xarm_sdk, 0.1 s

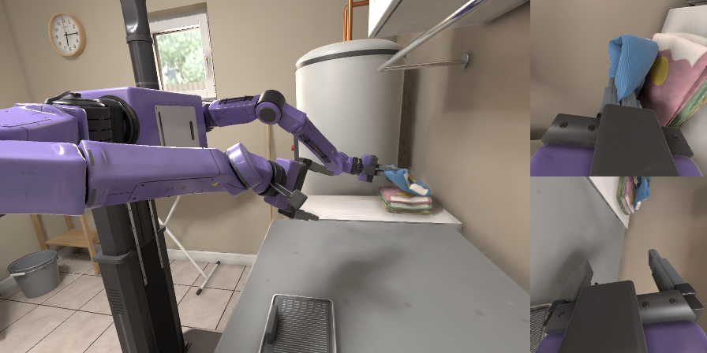R 512 -107 1042, 66 62 -43, 31 29 90, 94. L 786 311 985, 98 -1 -18, -18 1 -98, 10. Base. Camera 514 -628 1222, -22 94 -25, 98 21 -6
right.set_servo_cartesian([511.5, -107.0, 1041.6, 115.3, -0.1, 133.3])
right.set_gripper_position(848)
left.set_servo_cartesian([786.1, 311.1, 984.7, -100.1, 0.3, -90.7])
left.set_gripper_position(90)
base.move(0.0, 0.0, 0.0)

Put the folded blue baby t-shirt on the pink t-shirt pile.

right.set_servo_cartesian([511.4, -106.8, 1041.6, 115.3, -0.1, 133.3])
left.set_servo_cartesian([776.9, 311.6, 971.9, -101.9, 0.4, -90.7])
left.set_gripper_position(71)
base.move(0.2, 0.0, 0.0)
